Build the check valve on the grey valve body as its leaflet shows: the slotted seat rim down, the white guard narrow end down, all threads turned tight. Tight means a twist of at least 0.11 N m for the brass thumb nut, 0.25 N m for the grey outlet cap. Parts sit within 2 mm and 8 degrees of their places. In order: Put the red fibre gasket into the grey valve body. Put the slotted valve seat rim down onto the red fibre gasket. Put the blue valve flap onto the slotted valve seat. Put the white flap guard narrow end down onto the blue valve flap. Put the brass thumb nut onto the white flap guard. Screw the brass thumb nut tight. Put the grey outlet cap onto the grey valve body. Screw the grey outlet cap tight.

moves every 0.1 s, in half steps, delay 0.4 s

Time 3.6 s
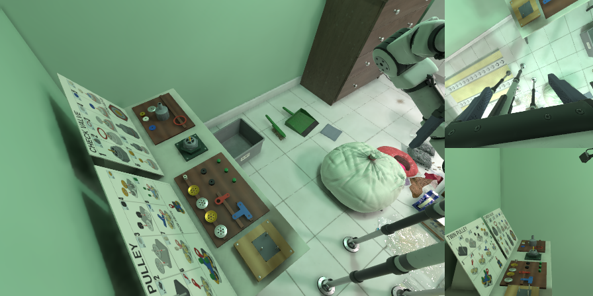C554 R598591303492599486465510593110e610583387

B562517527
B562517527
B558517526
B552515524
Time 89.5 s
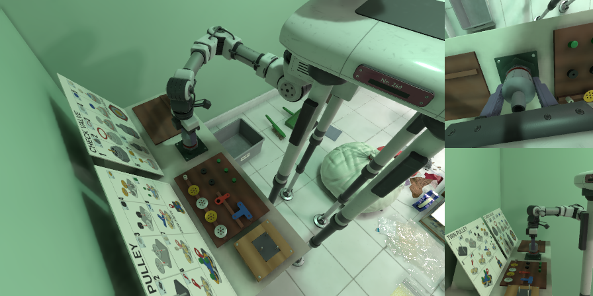C554 R468674388500600500561500421055e496622474

R500502500500546500500
R500502500500590500500
R500502500500608500500
R500502500500608500500
R500502498500608500500
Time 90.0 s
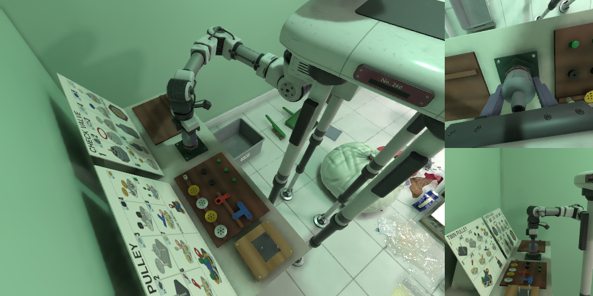C554 R468674388500600500559500419055e496622474

R500502498500610500500
R500502498500610500500
R500502498500608500500
R498502498500608500500e504484499
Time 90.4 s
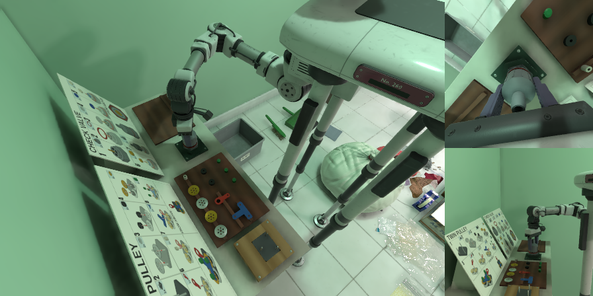C554 R468674388500600500485500401055e497617474

R498502498500610500500
R498502498500610500500
R500502498500608500500
R499502496500608500500
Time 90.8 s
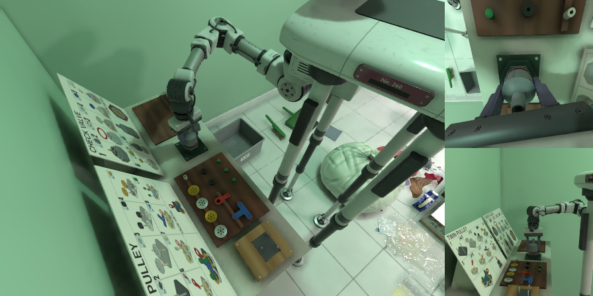C554 R468674388500600500425500434055e498613474

R497502497500610500500
R497502497500610500500e505480495
R497502497500608500500e498508502
R497502497500608500500
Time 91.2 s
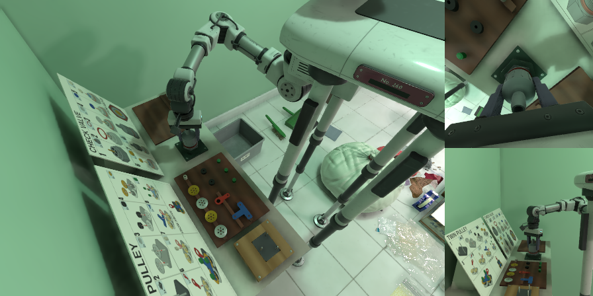C554 R469674388500600500400500508055e499608473

R497502497500610500500e502492502
R498502498500610502500e499510504
R498502498500608502500
R498502498500608500500e502494500
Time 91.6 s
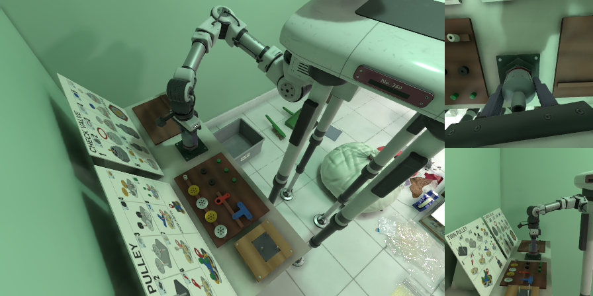C554 R469674388501600501437500577055e500604472

R498502498500610500500e497512503
R498502498500610500500
R498502498500602500500
R498502498500564500500
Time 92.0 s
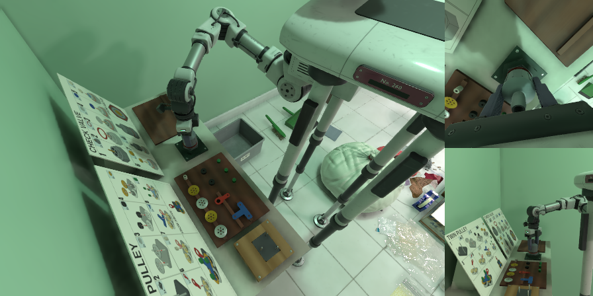C554 R469674388500600500521500598055e500603472

R498500498498524500500
R498500498498504500500
hold
R498502498500500500510
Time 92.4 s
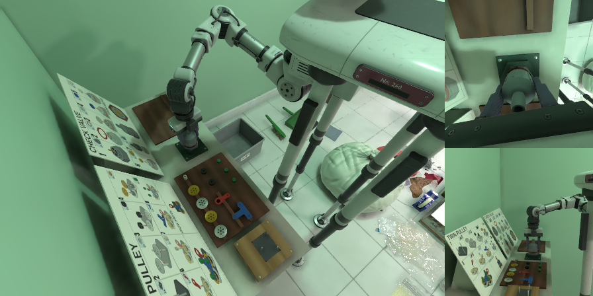C554 R469674388500600500578499563055e500602472

hold
hold
R498502500498498502500
hold
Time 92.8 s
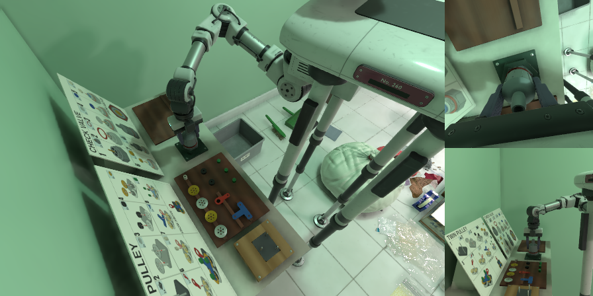C554 R469674388501600500584499554055e500601472

R500500500
R500498498500492500500
R500500500500456500500e495522505
R500500500498416500500
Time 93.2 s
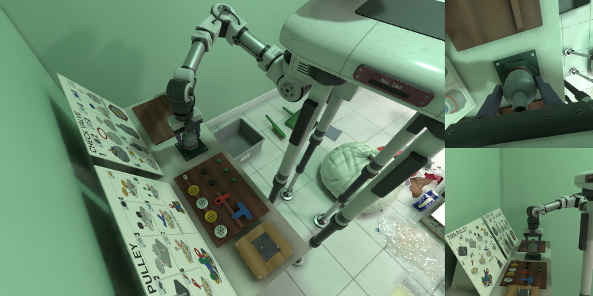C554 R468675388500600500584500554065e500601472

R500500502498398500500
R500500500500394500500
R500500500500392500500
R500500500500392500500
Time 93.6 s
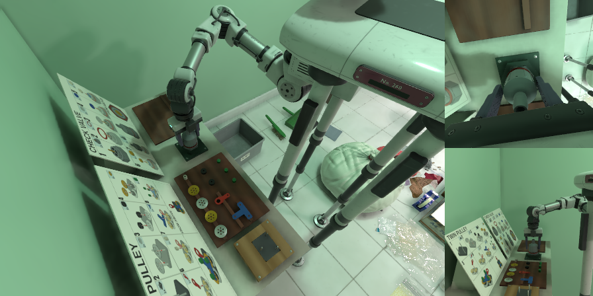C554 R468675388500600500571500571065e500603472

R500500500500394500500
R500500500498394500500
R500500500498394500500
R500502502498394502500
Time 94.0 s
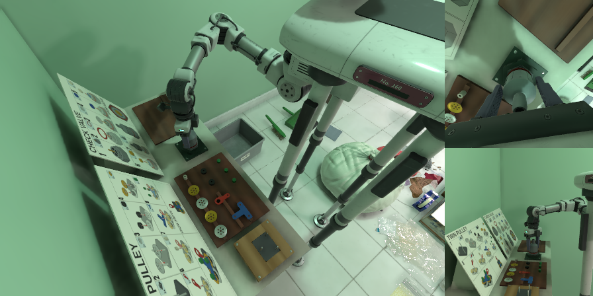C554 R468674388500600500500500600065e498610473

R500502500500392502500
R500500500500392500500
R500500500500394500500
R500500500498394500500
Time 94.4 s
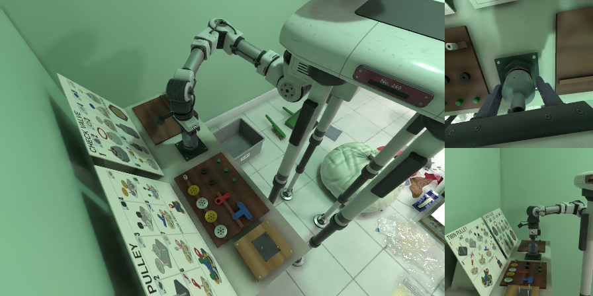C554 R468674388500600500430500571065e497615474

R500500500500394500500
R500500500500394500500
R500500500500392500500
R500500500498392500500
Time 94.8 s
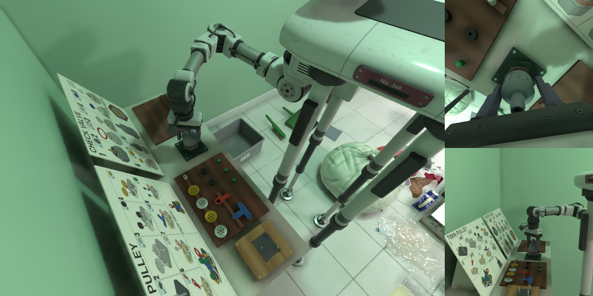C554 R468674388500600500400500491065e496620474

R500500500498394500500
R500500502500394500500
R500500500500392500500
R500500498500392500500
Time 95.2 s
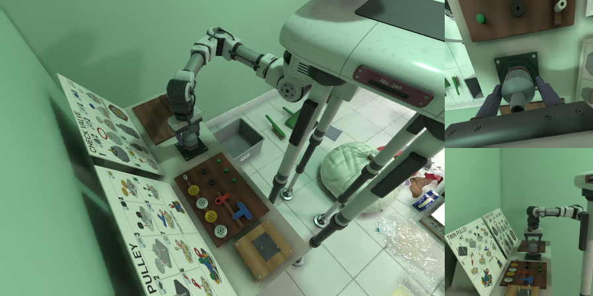C554 R468674388500600500429500430065e496623474

R500500500500394500500
R500500502498402500500
R500502500498436500500
R500502500
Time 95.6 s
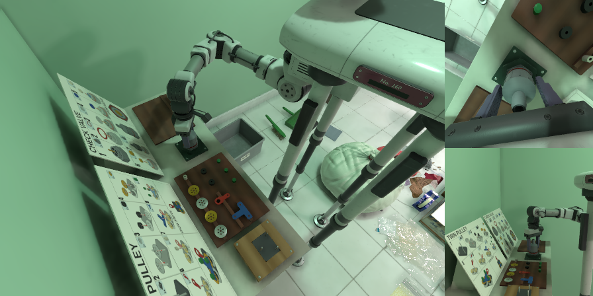C554 R468674388500600500499500400065e495626474

hold
R500500500500500500460
R500500500500500500460
R500500500500500500460
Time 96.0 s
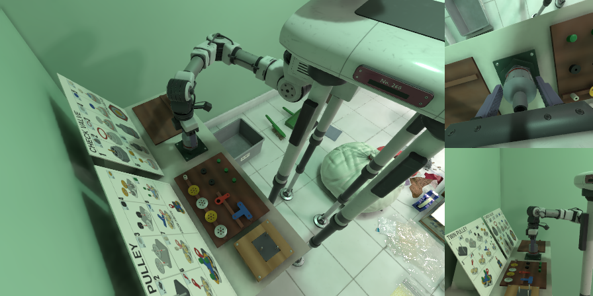C554 R468675388500600500554500416065e495629474

R500500500500500500460
R500500500500500500490
R500500500500502500490
R500500500502508500490
R500500500502544500500e497500497
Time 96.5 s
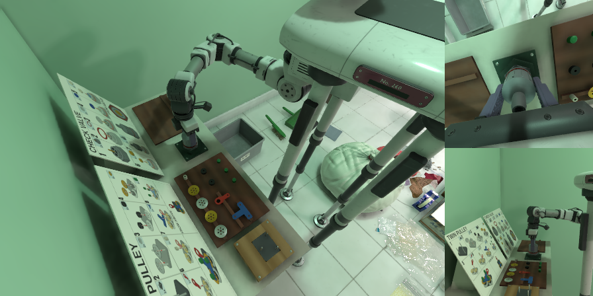C554 R468674388500600500554500416055e495629474

R500500502500582500500
R498500502500602500500
R498500500502606500500
R500500500502608500500
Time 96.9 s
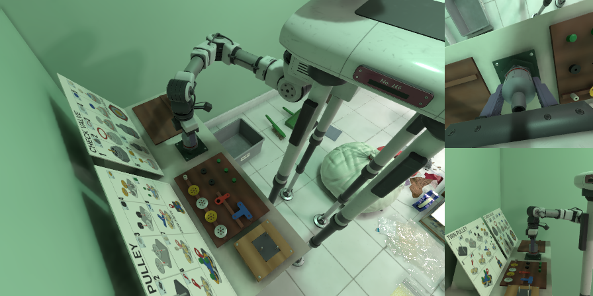C554 R468674388500600500543500410055e495629474

R500500500500608500500
R500500500500606500500
R500500500502606500500e502488502
R500500500500606500500
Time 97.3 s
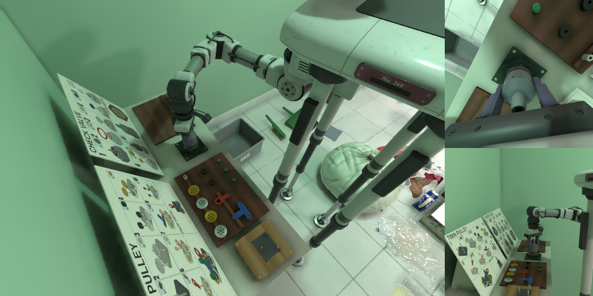C554 R468675388500600500468500405055e495626474

R500500498500608500500
R498500498500608500500
R498500498500606500500
R498500498500606500500e502488500
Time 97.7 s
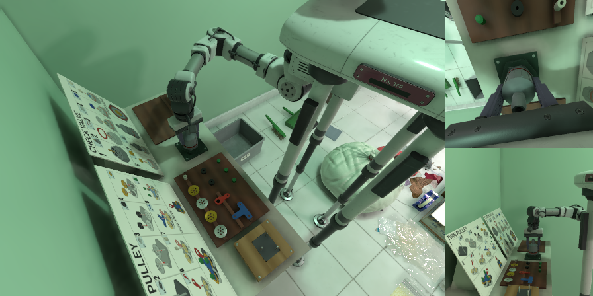C554 R469675388500600500415500447055e496623474

R498500498500608500500
R498500498500608500500
R498500498500608500500
R498500498500606502500
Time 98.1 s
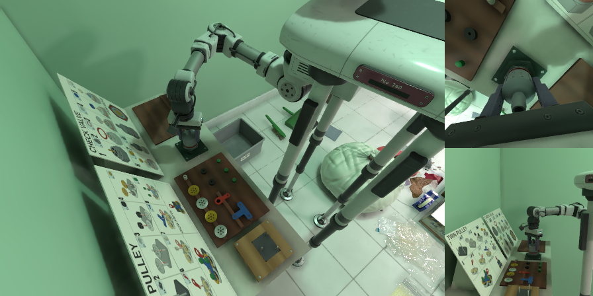C554 R469675388500600501402500522055e496619474

R498500498500606502500e507478503
R498500498500608502500
R498500498500608502500
R498500498500606502500
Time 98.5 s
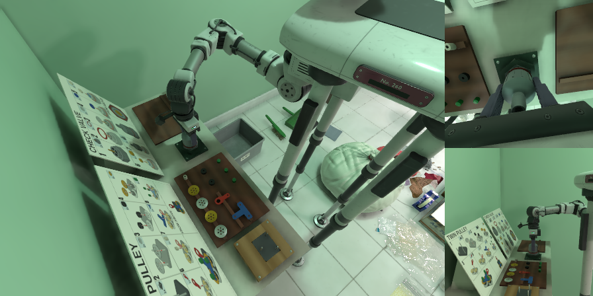C554 R469675388501600501455500589055e497614474

R498500498498606500500e508476498
R498500498500608500500
R498500498500600500500e505478495
R498500498500564502500
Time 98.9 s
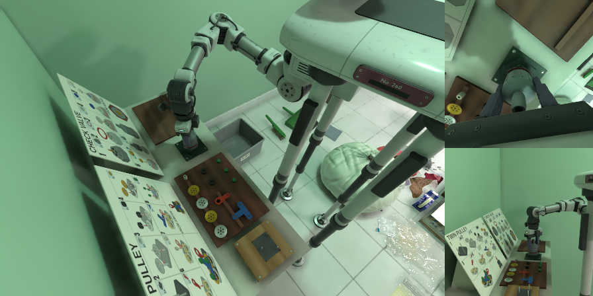C554 R469675388500600501522499598055e498610473

hold
hold
hold
R498500498498500500510
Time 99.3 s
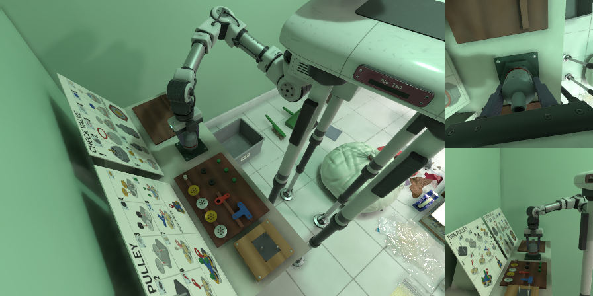C554 R469675388501600500581499558055e499604472

hold
hold
hold
hold
hold
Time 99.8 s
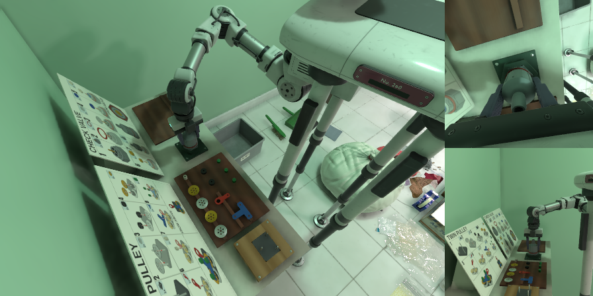C554 R469675388500600500584500554055e500603472

R500500502500476500500
R500500502500434500500
R498500500500404500500
R500500500498394500500
